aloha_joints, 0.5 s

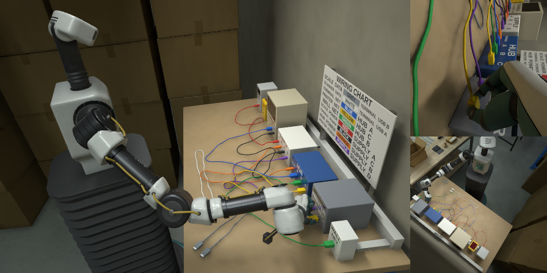R joints 33 39 60 80 -64 -120, 604 -474 886, 71 -15 -69, 22 97 2, 4, tips 17 34 124, 16 60 126, 7 45 62, -10 43 56, -22 42 51. Torso joints 370. Base. Camera 116 -989 1658, 24 81 -53, 93 -34 -10
[0.584, 0.688, 1.050, 1.404, -1.116, -2.096, 0.04, 0.017, 0.034, 0.124, 0.016, 0.060, 0.126, 0.007, 0.045, 0.062, -0.010, 0.043, 0.056, -0.022, 0.042, 0.051, 0.370, 0.000, 0.000, 0.000]

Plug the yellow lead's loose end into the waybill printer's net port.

[0.599, 0.683, 1.031, 1.399, -1.118, -2.106, 0.00, 0.019, 0.064, 0.111, 0.022, 0.029, 0.111, 0.007, 0.045, 0.062, -0.011, 0.044, 0.055, -0.021, 0.041, 0.051, 0.370, 0.000, 0.000, 0.000]
